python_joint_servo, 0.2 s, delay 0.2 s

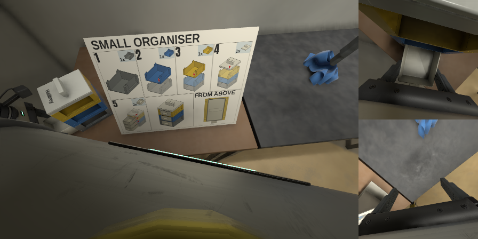R joints 109 69 -107 96 -85 89 39, 446 -389 1067, 5 -1 -100, -22 -97 0, 110. L joints 82 123 -120 118 -86 44 -56, 186 461 881, 24 -22 -95, -67 -74 0, 77. Torso joints 479. Base. Head 11 66. Camera 98 12 1329, 40 8 -91, 20 -98 0
right.servo_j([1.910, 1.211, -1.859, 1.679, -1.484, 1.549, 0.676])
right.gripper.move(0.110)
left.servo_j([1.430, 2.150, -2.090, 2.066, -1.504, 0.767, -0.970])
left.gripper.move(0.077)
torso.move(0.479)
base.move(0.000, 0.000, 0.000)
head.move(0.199, 1.152)

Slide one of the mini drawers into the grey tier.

right.servo_j([1.909, 1.210, -1.860, 1.679, -1.483, 1.547, 0.676])
left.servo_j([1.432, 2.147, -2.090, 2.062, -1.502, 0.767, -0.970])
left.gripper.move(0.100)
